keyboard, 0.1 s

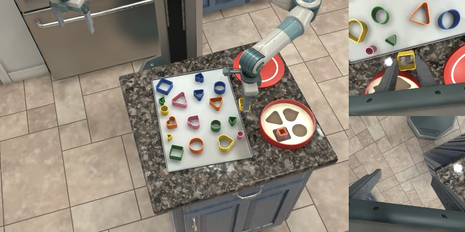R -478 1246 1242, 0 100 0, 94 0 -33, 128. L 203 1390 935, 0 100 1, -6 -1 100, 40. Base. Camera 1481, -5 84 53, 100 6 0

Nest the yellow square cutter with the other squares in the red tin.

L> d20 s15 q2 x5
